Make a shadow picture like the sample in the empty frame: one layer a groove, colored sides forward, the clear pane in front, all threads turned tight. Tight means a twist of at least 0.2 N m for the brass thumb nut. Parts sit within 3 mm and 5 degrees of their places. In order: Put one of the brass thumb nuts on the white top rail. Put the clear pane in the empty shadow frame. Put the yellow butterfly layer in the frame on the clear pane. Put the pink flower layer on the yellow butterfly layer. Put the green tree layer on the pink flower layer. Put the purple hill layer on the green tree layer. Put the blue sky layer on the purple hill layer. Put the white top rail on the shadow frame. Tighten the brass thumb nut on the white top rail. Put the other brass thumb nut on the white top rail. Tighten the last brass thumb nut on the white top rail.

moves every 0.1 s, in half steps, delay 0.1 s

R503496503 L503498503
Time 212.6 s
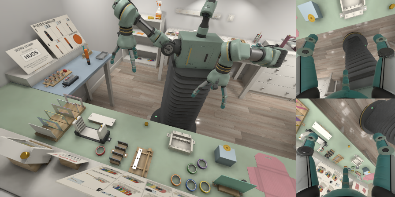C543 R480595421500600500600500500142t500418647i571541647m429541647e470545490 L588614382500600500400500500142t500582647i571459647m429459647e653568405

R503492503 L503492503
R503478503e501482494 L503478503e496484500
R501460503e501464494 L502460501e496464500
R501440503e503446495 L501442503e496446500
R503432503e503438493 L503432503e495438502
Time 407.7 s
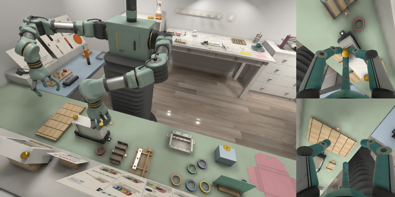C543 R364639408498600496530504595085t500449647i544525647m457525646e341574476 L451652359500600500445500416019t500518646i515490646m484492646e517577379

L502496501500652500500i488510493
L503496503500652500500
L501496503500654500500
L503498503500654500500
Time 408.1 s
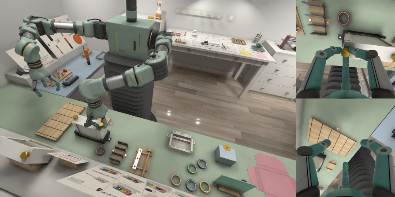C543 R364639408498600497530504595085t500449647i544525647m457525646e341574476 L451652359501600500401501485019t500518646i515490647m484492646e516574380

L504498502502654501500
L504496502502652501500
L502496501502652501500
L502496501500652500500
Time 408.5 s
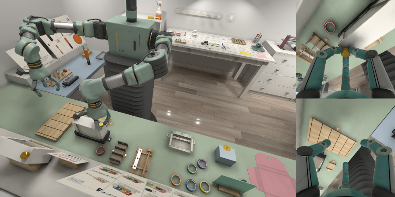C543 R364639408498600497530504595085t500449647i544525647m457525646e341574476 L451652359500600500423500564019t500518646i515491647m484492646e515572380

L503498503500654500500i488511493
L503496503499654502500
L503496503500654500500
L504496502500652500500
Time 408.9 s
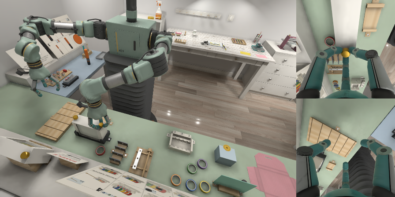C543 R364639408498600497530504595085t500449647i544525647m457525646e341574476 L451652359500600500497500600019t500518646i515491647m485492646e515570380

L502498501500644500500
L502498501500606500500
hold
L503496503500524500500t500491496i490509493m511505494
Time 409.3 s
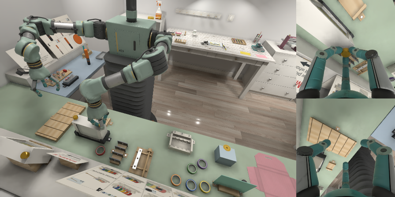C543 R364639408498600497530504595085t500449647i544525647m457525646e341574476 L451652359500600500558500581019t500518646i515491647m485492646e514569380

Lt500493497i492508495m509504495
hold
hold
L504496502500498500500t500496499i496504498m505502498
L504496502500492500500t500499500i499500500m501500500
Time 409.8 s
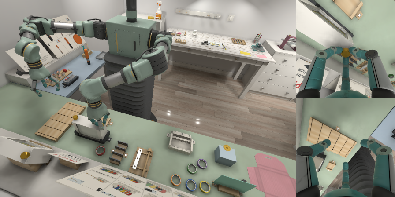C543 R364639408498600497530504595085t500449647i544525647m457525646e341574476 L451652359500600500561500580020t500518646i516491647m484491646e514569380

L504496502500470500500t500501500i501499500m499499500
L504498502500442500500t500503500i502499500m498499500
L502498501499404502500t500504499i503498499m497498499
L504498502500376500500t500504500i503498500m497498500
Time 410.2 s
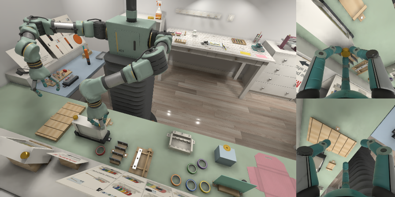C543 R364639408498600496530504595085t500449647i544525647m457525646e341574476 L451652359500600500538500593025t500521647i518490647m482490646e514570380

L504498502500356500500i503498500m497498500e501518498
L503498503500350500500
L503498503500346500500m498499500
L503498503500346500500i501500500
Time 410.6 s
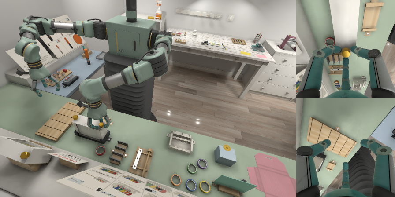C543 R364639408498600497530504595085t500449647i544525647m457525646e341574476 L451652359500600500459500591031t500524647i520488647m480488646e515572380

L504498502498346499500
L502498501498346499500
L504498502498344499500
L502496501499344502500
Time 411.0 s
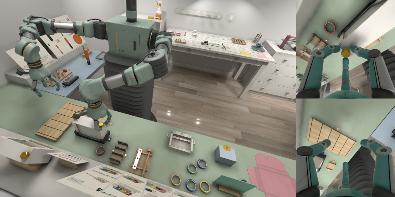C543 R364639408498600496530504595085t500449647i544525647m457525646e341574476 L451652359501600500404501529032t500524647i521488647m479488646e516573380

L503496503499344502500
L504496502499346502500
L503498503500346500500e503526499
L504498502500346500500
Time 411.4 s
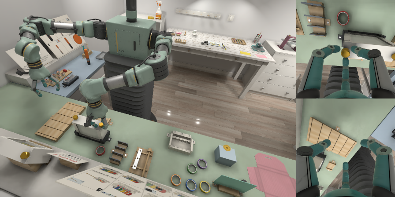C543 R364639408498600496530504595085t500449647i544525647m457525646e341574476 L451652359500600500415500447032t500524647i521488647m479488646e517576379

L503498503500346500500
L502498501500346500500
L502498501500346500500
L502498501500344500500
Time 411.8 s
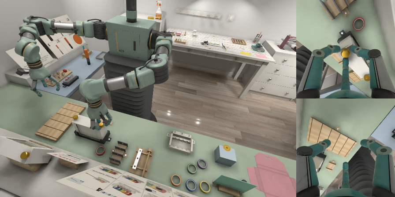C543 R364639408498600497530504595085t500449647i544525647m457525646e341574476 L451652359500600500484500401032t500524647i521488647m479488646e518579379

L504498502500344500500
L503498503500344500500
L503496503500346500500
L503496503500346500500
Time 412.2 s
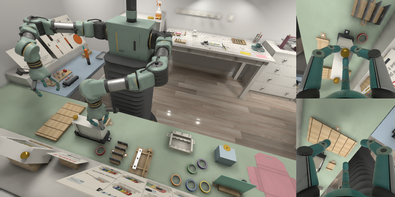C543 R364639408498600496530504595085t500449647i544525647m457525646e341574476 L451652359500600500565500424032t500524647i521488647m479488646e518583379

L504498502500346500500
L504498502500346500500
L504498502500346500500
L502498501500352500500
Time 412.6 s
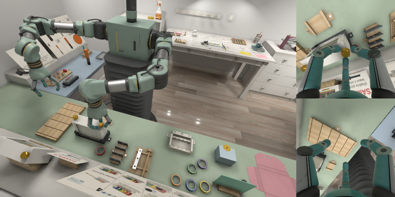C543 R364639408498600496530504595085t500449647i544525647m457525646e341574476 L451652359500600500600500499032t500524647i521488647m479488646e519587379

L502498501500392500500
L504498502500438500500
hold
hold
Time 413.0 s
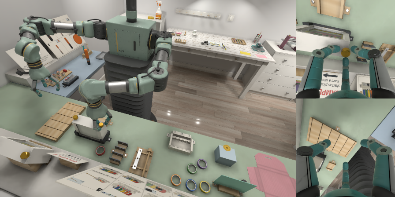C543 R364639408498600497530504595085t500449647i544525647m457525646e341574476 L451652359500600500589500545032t500524647i521488647m479488646e519589379

hold
hold
L501496503500506500500t500495500i495503500m504502500
L501496503500516500500
L501496503500542500500t500495500
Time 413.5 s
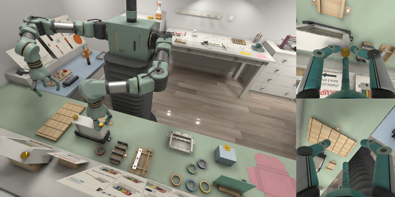C543 R364639408498600497530504595085t500449647i544525647m457525646e341574476 L451652359500600500590500543026t500521647i518490647m481489646e518589379

L504498502499572502500t500495500i495503500m504502500
L504498502499604502500t500499500i495503500
L504498500500628500500i499501499m504502500
L502498501500644500500t500496498i495503497m504502498
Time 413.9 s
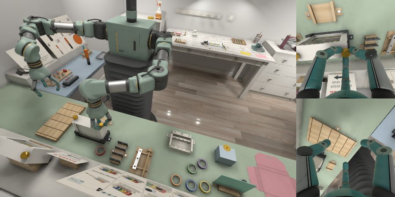C543 R364639408498600496530504595085t500449647i544525647m457525646e341574476 L451652359500600500600500495022t500520647i516490648m483490647e519586379

L502498501500650500500t500490496i490506494m508504496
L504498502500652500500t500487494i485510492m512506493
L504496502500652500500i486511492
L503496503500654500500m513506494
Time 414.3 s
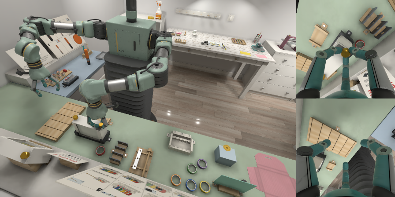C543 R364639408498600497530504595085t500449647i544525647m457525646e341574476 L451652359500600500564500423019t500518646i514490647m484491646e518582379

L503496503500654500500
L503496503500654500500
L504496502500654500500
L504496502500654500500
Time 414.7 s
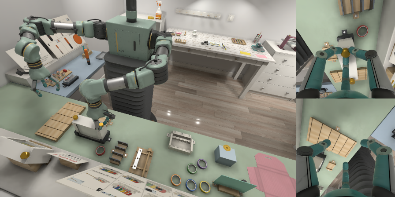C543 R364639408498600497530504595085t500449647i544525647m457525646e341574476 L451652359500600500484500401019t500518646i515490647m484491646e517578379

L504496502500652500500i488512492m513505493
L504496502500652500500
L504496502500652500500
L504496502500654500500
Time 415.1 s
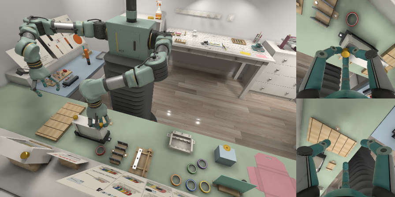C543 R364639408498600497530504595085t500449647i544525647m457525646e341574476 L451652359501600500416500446019t500518647i515491647m485491646e516575379

L504496502502654501500
L504496502502654501500
L502496501500654500500
L502496501500654500500
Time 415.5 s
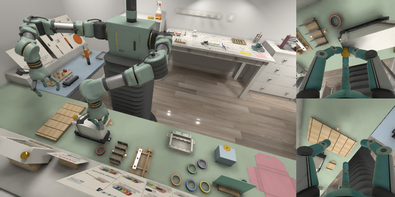C543 R364639408498600497530504595085t500449647i544525647m457525646e341574476 L451652359500600500404500528019t500518647i515491647m485491646e516573380

L501496503500654500500
L503496503500652500500
L503496503500652500500
L504496502500654500500
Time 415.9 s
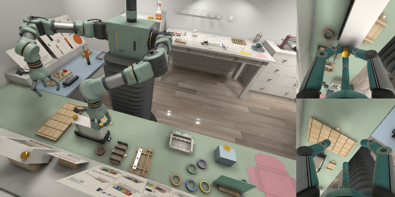C543 R364639408498600497530504595085t500449647i544525647m457525646e341574476 L451652359500600500458500591019t500518647i515491647m485491646e515571380

L504498502500654500500
L504498502500654500500i488513492m512505494
L503496503500646500500
L503496503500606500500
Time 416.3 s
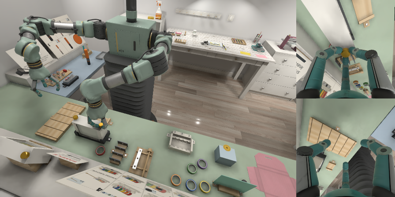C543 R364639408498600497530504595085t500449647i544525647m457525646e341574476 L451652359500600499540501592019t500518647i515491647m485491646e515570380

L501496503500560500500
hold
hold
hold
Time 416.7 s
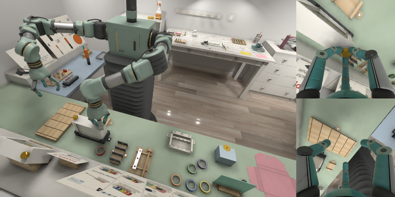C543 R364639408498600497530504595085t500449647i544525647m457525646e341574476 L451652359500600500562500578019t500518647i516491647m485491646e514569380

hold
L504498502500498500500t500494498i493506497m506503498
L504498502500492500500t500499500i499500500m501500500
L504498502500470500500t500502500i501499500m499499500
L504498502500442500500t500503500i502499500m498499500
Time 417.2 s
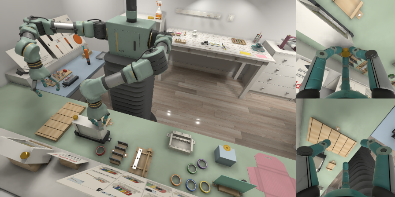C543 R364639408498600496530504595085t500449647i544525647m457525646e341574476 L451652359500600500558500581022t500519647i517490647m484490646e514569380

L504498502500404500500t500504499i503499499m497498499
L504498502500376500500t500504500i505497500m495498500
L504498502500356500500t500503500i504498500e499520497
L503498503500348500500m498499501
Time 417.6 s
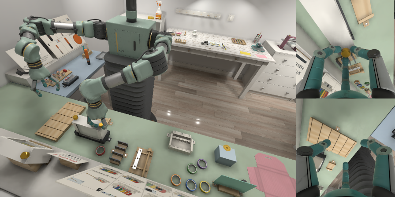C543 R364639408498600497530504595085t500449647i544525647m457525646e341574476 L451652359500600500502500600031t500524647i521488647m480488646e515570380

L503498503500346500500
L503496503499346502500
L504496502499346502500
L504498502499346502500
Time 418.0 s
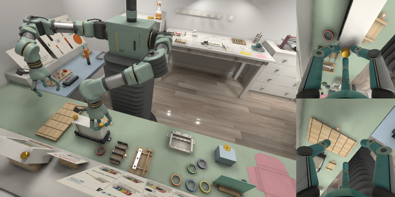C543 R364639408498600496530504595085t500449647i544525647m457525646e341574476 L451652359500600500426500567032t500524647i522488647m479488647e516573380

L504498502500344500500m499500500
L504498502500344500500
L502496501500344500500
L502498501500346500500
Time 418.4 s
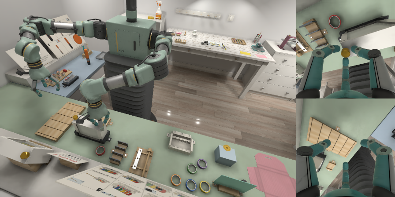C543 R364639408498600497530504595085t500449647i544525647m457525646e341574476 L451652359500600500401500488033t500524647i522488647m479488647e516575380

L503498503500346500500
L504498502500346500500
L503496503500344500500
L504496502500344500500
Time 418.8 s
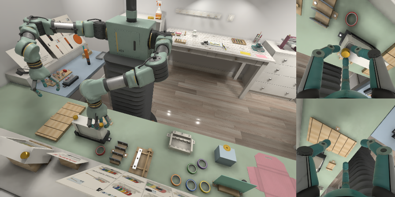C543 R364639408498600497530504595085t500449647i544525647m457525646e341574476 L451652359500600500444500417033t500524647i522488647m478488647e517577379

L503498503500344500500
L504498502500346500500
L501498503500346500500e496530498
L502498501500346500500
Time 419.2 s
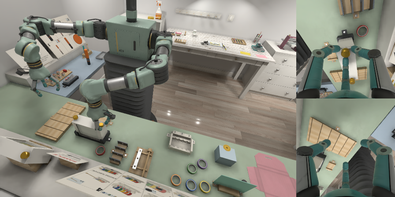C543 R364639408498600496530504595085t500449647i544525647m457525646e341574476 L451652359500600500526500403033t500524647i522488647m478488647e518580379

L501498503500344500500
L504496502500344500500
L504496502500344500500
L504498502500346500500
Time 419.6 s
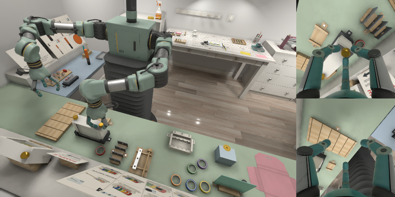C543 R364639408498600497530504595085t500449647i544525647m457525646e341574476 L451652359500600500590500457033t500524647i522488647m478488647e518585379

L504498502500346500500
L504498502500354500500
L504498502500392500500
hold
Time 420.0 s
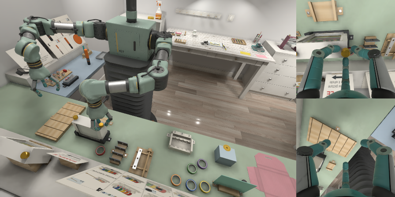C543 R364639408498600496530504595085t500449647i544525647m457525646e341574476 L451652359500600500594500534033t500524647i522488647m478488647e519589379

hold
hold
L503496503500498500500
hold
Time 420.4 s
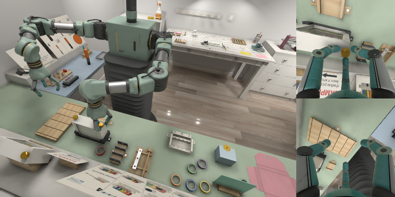C543 R364639408498600497530504595085t500449647i544525647m457525646e341574476 L451652359500600500590500544033t500524647i522488647m478488647e519589379

hold
L502498501
L502498501
hold
L504498502500504500500t500494500i495503500m505503500
L504498502500508500500
L504496502500528500500t500494500i495503500
L504496502499554502500t500494500i494503500m505503500
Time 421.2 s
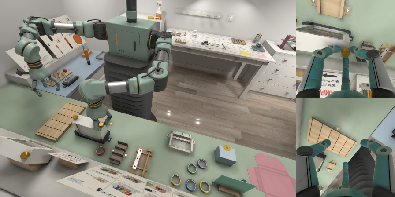C543 R364639408498600497530504595085t500449647i544525647m457525646e341574476 L451652359500600500591500542024t500520647i518490647m482490647e519589379

L502496501499588502500t500499500i497501500m505503500
L502498501499618502500t500496498i495503498m504502498
L502498501498640499500t500490495i488508493m512506493
L502498501498650499500t500486493i484510490m516507491
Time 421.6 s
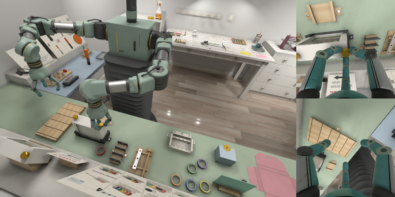C543 R364639408498600496530504595085t500449647i544525647m457525646e341574476 L451652359500600500600500494021t500518647i516490648m483492647e519586379

L502496501498654499500t500486493i483511489m517508490
L504496502500654500500t500485492i482512488m519508489
L504496502500656500500t500484492i480514487m521509488
L503496503500656500500t500484492
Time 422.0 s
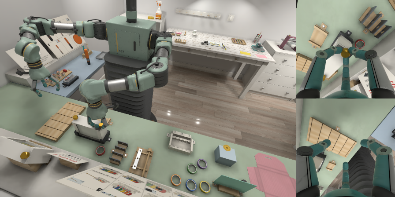C543 R364639408498600497530504595085t500449647i544525647m457525646e341574476 L451652359500600500562500421019t500517646i515490647m484492646e518582379

L503496503500656500500
L503496503500656500500
L504496502500656500500
L504496502500656500500
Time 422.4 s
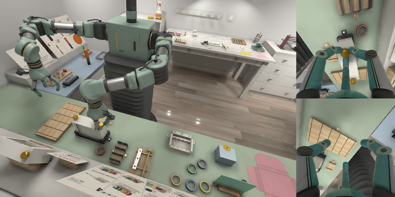C543 R364639408498600497530504595085t500449647i544525647m457525646e341574476 L451652359500600500480500402019t500517646i515491647m484492646e517578379

L504496502500642500500
L504496502500620500500
L504496502500600500500
L504496502500588500500
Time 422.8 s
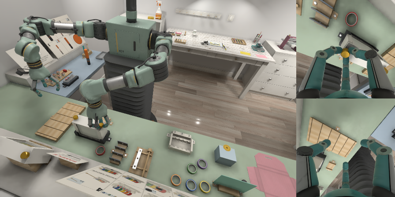C543 R364639408498600497530504595085t500449647i544525647m457525646e341574476 L451652359500600500418500442019t500517646i515491647m484492646e516576379

L504496502500584500500i481515487m521508488
L504496502500582500500
L504496502500582500500
L504496502500580500500
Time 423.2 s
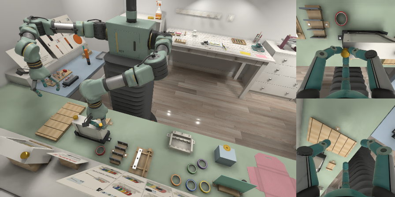C543 R364639408498600497530504595085t500449647i544525647m457525646e341574476 L451652359500600500401500486019t500517646i516491647m485492646e516574380

L504496502500580500500
L504496502500582500500
L504496502500582500500
L504496502499582502500
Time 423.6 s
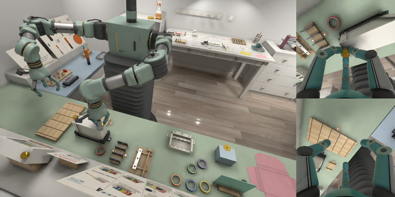C543 R364639408498600497530504595085t500449647i544525647m457525646e341574476 L451652359500600500405500530019t500517646i515491647m485492646e516573380

L504496502500572500500
L504496502500556500500
L504498502500478500500
Li483517487m522506488
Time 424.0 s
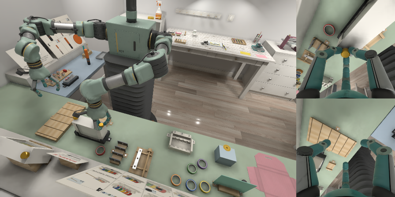C543 R364639408498600497530504595085t500449647i544525647m457525646e341574476 L451652359500600500422500563019t500517646i514490646m484493646e515572380

hold
hold
hold
L502496501500498500500t500492496i489508494m510504495
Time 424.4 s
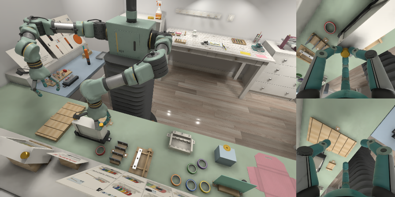C543 R364639408498600496530504595085t500449647i544525647m457525646e341574476 L451652359500600500412500547019t500517646i517492647m486491646e516573380

L502494501500492500500t500501500i499500500m500501500
L504494502500470500500t500502500i501499500m499499500
L503494503500448500500t500502500i502499500m498499500
L503496503500444500500t500503500i503498500m497498500
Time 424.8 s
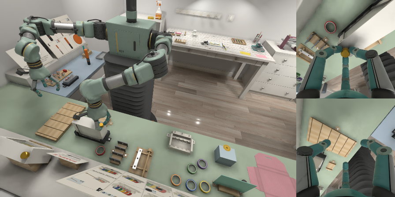C543 R364639408498600497530504595085t500449647i544525647m457525646e341574476 L451652359500600500408500539023t500519647i518491647m484490646e516573380

L503498503500452500500t500507500i506496500m494497500
L503498503500470500500m493497500
Lm495498500
Li501498500
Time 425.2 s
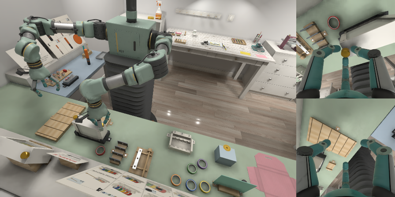C543 R364639408498600497530504595085t500449647i544525647m457525646e341574476 L451652359500600500401500515035t500526647i523488647m478487646e516573380

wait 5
L504498502
hold
hold
Lt500495500i495503499m504502500
hold
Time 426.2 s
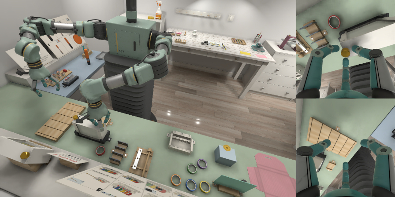C543 R364639408498600497530504595085t500449647i544525647m457525646e341574476 L451652359500600500401500514036t500526647i523487647m477487646e516573380

Lt500495500i495503500
L504496502t500495500i496502500m504502500
Lt500495500i496502500m504502500
Lt500495500i495503500m504502500
